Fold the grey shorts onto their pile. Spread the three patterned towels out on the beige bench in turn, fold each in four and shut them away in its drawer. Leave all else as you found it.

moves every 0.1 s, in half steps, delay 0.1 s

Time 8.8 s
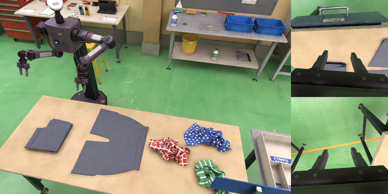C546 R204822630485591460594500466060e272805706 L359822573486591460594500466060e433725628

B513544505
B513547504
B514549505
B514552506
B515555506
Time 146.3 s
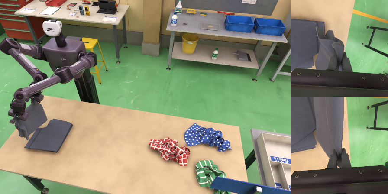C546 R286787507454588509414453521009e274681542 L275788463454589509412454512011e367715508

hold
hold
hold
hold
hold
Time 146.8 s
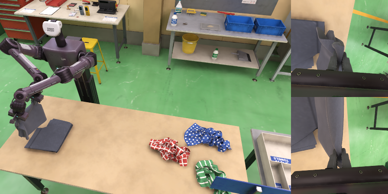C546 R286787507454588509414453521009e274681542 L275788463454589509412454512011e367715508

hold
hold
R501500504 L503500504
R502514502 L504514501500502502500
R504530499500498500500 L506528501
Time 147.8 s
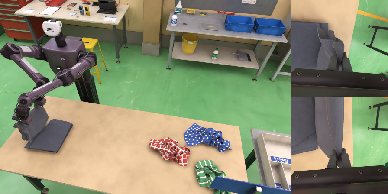C546 R290799506455589510413454519009e277689536 L280799462455589509412454514011e370721506

R540530496497500495500 L540532498499500496500
R542532496499500496500 L542530496499500496500
R542532494499500496500 L542530496499500496500
R538530494499500494500 L540530496499500494500
R534530495499500494500 L536530497499500494500
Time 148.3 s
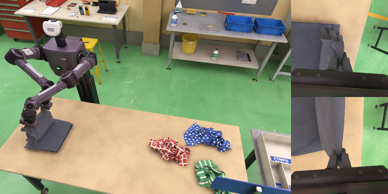C546 R300807504458591509412458520009e282695532 L290807460458591508411458514011e375723504

R532530498499500494500 L532530498499502494500
R532528498499500494500 L532530498499502494500
R534528495499498494500 L534528495499500496500
R534530495499500494500 L534528495499500496500
R534530495499500494500e509542484 L534530497499500494500
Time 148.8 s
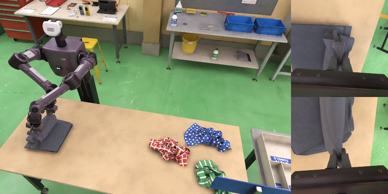C546 R309816502464593508409463520009e286702529 L299816458463593508409462515011e378725503

R532532498499500494500 L534532497499500494500
R532534498497500495500 L536534495498500492500
R536536495496500493500e510540490 L538536496496500491500
R538536494498500490500e502552487 L538536496496500491500
R540538496498500490500 L540538496498500492500
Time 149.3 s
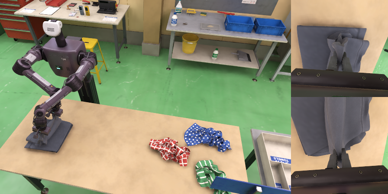C546 R319826500469595506407469521009e289712525 L309826456470595506406469516011e381728502

R538538494498500490500e509548492 L538538494498500492500
R536538495498500490500e509548494 L538538494498500490500
R534538495498500492500e511546496 L536538497498500492500
R532538496497498495500e518548498 L532536498499500494500
R530538496497500496500e520550498 L532536498499500494500
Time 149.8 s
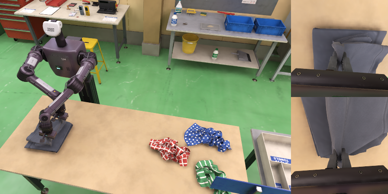C546 R330838498477597505405477521009e292727523 L320838454477597505404477516011e382734502

R528536498499500496500e521546502 L526536499
R516520501 L518522498497500496500e495528503
Le495518503
L501498504500498498500
hold
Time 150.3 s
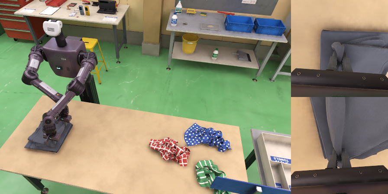C546 R334843497479598504405478521009e295733524 L324843453479598504404479516011e382738502

hold
R506502499499500496500 L506502499499500496500
R511504496498500492500 L511504496498500492500
R511504494498500490500 L513502495498500490500
R509502494498500490500 L511502496498500490500
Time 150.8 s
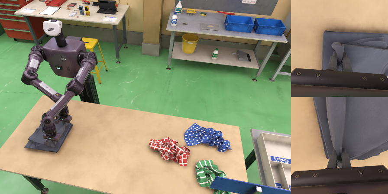C546 R335844496483599503404483521009e294733523 L325844452483599503403483516011e380738503

R505502497 L507502496
hold
Re496510501
hold
hold
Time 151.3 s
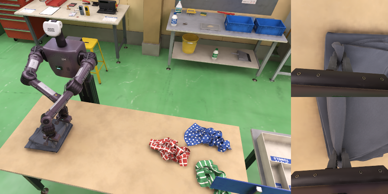C546 R336844496486599503403485521009e292734523 L326844452486599503402485516011e378739503

hold
hold
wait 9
R502500502499500496510 L505500503497500496510
R504500501499500494506 L505500503499500494504
L504500501
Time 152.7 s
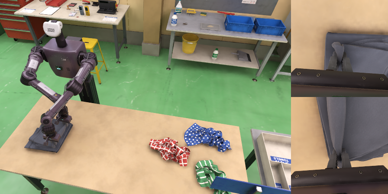C546 R337844495487599503403487521009e291734523 L327844451487599502402487516011e378739503

R500498502500500498500
R500498502500500498516 L501498504500500498509e487494505
R502498502499500496500 L505498505497500496500
R504498501499500494500 L507496503497500495500
R504498501e504492499
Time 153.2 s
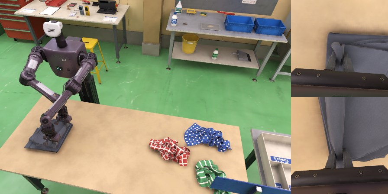C546 R337844495490599502403490521016e289734523 L327844451490599502402490516026e377737503

Re515482501 L501498504
R500498502498500500503e516478499 L503500504500500498503
R506498501497500496500 L507498503499500496500
R516498499498500490504 L513496502498500492504
R522496496498500488500 L520496498498500488500
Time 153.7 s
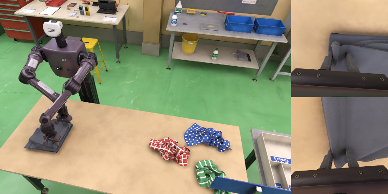C546 R339844495492600501403492521033e291730523 L328844451492600501402492516033e376737503

R525496495498500488503 L526496497498500488503e484512503
R528496496497500486500 L530494498498500488500e491514504
R524494499498500488505 L531494500498500488505e491510504
R517476503498504490500 L529478500498498490500e500500500
R511456506499508494505 L525456501498494492505e512490498
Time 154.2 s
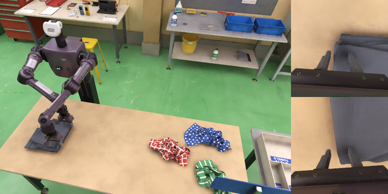C546 R345843493504600499402504522045e288731523 L335843449503600499401503517046e375737504

R508444509499508494500 L525442501499492494500e519480494
R506442511499510496500 L523440503499492496500e519472494
R502454512500514498500 L526454505500488498500e521474494
R498470513502518500500 L526472505500484500500
R491480514502520502500 L527484505498480502500
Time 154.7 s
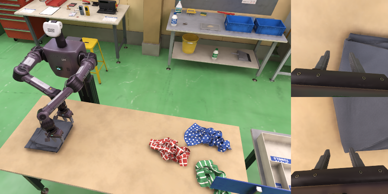C546 R348829496508600498406508532050e282724523 L343829449507600499401507507051e384729501

R485480515503520504503 L527484505498480502503
R482482520500520502500 L528484507500480502500
R474482524500520502504 L528484509500480502500
R468482525502520502500 L531486510500480502500
R463484528502520502505 L531486510500480502500
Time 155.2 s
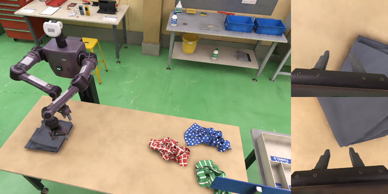C546 R344825499506600498413506549050e277722524 L350826450505600499401505490054e393727501

R459486529502520502500 L533486510498480502500
R453486530500520502500 L535488511498478502503
R448488533500520502500 L535490513500480502500
R444490536502520502500 L536490515500480502500
R438490537503520504500 L536490515500480502500
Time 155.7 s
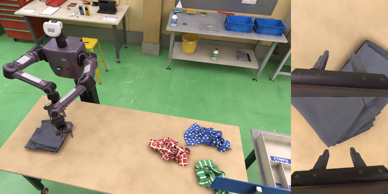C546 R330821508504600498425504566055e261721528 L360822452503600500405503468057e408725502

R433490540503520504503 L538492515500480502500
R427492541500520502500 L540494516500480502500
R423494544500520502500 L540494518498480502503
R420494547502520502500e430492545 L543494520498480502500
R416496548502520502505 L545496519500480502500
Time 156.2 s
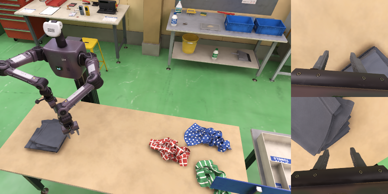C546 R313819518502600499438502579055e246720535 L370821455501600500412501452057e419725505

R412496549503520504500 L547496519500480500500
R412498549503518504500 L545496519500482500500
R441498532500512502500 L528498515500488502500
hold
R498500502
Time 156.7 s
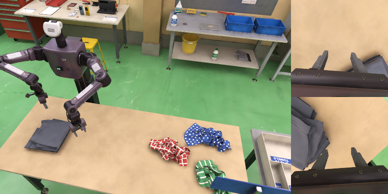C546 R291818530500600500453500588060e227720551 L381820460499600499422499438060e431725510

R502500500
hold
hold
hold
hold
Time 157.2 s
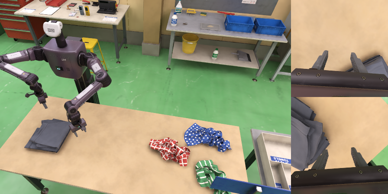C546 R291818529500600500452500588060e228720551 L381821460499600500422499438060e430725510

hold
R498498500 L498498500
L498498500
R498500500
hold
